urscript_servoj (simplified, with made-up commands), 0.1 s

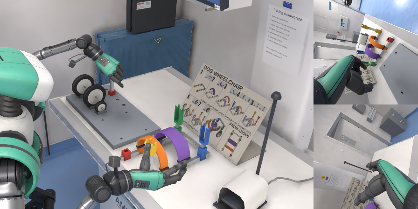R joints 11 48 22 137 -128 48 -64, 510 -249 345, 59 80 11, 80 -56 -21, 96, tips 15 -12 123, 21 106 124, 4 106 125, -13 107 122, -28 104 102. L joints 120 105 -87 122 107 -64 -58, 440 386 246, 51 22 -83, -43 90 -2, 31, tips 15 -15 124, 15 -78 125, 6 -43 74, -10 -40 66, -21 -39 60. Torso joints 215. Base. Camera 276 -1116 1066, 19 83 -52, 98 -19 5
right: servoj([0.1928, 0.8303, 0.3794, 2.3901, -2.2262, 0.8416, -1.1115])
right: rq_move(0)
right: set_thumb([0.015, -0.012, 0.123])
right: set_index([0.021, 0.106, 0.124])
right: set_middle([0.004, 0.106, 0.125])
right: set_ring([-0.013, 0.107, 0.122])
right: set_little([-0.028, 0.104, 0.102])
left: servoj([2.1007, 1.8244, -1.5131, 2.1248, 1.8673, -1.1245, -1.0037])
left: rq_move(172)
left: set_thumb([0.015, -0.015, 0.124])
left: set_index([0.015, -0.078, 0.125])
left: set_middle([0.006, -0.043, 0.074])
left: set_ring([-0.010, -0.040, 0.066])
left: set_little([-0.021, -0.039, 0.060])
set_torso([0.215])
set_base([0.000, 0.000, 0.0000])

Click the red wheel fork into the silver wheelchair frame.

right: servoj([0.1876, 0.8273, 0.3768, 2.3889, -2.2295, 0.8382, -1.1140])
left: servoj([2.1539, 1.8675, -1.5553, 2.0010, 1.9236, -1.2013, -1.1707])
left: rq_move(171)
left: set_thumb([0.015, -0.014, 0.124])
left: set_index([0.016, -0.079, 0.125])
left: set_middle([0.006, -0.044, 0.074])
left: set_ring([-0.010, -0.041, 0.066])
set_torso([0.216])
set_base([0.000, 0.000, 0.0005])
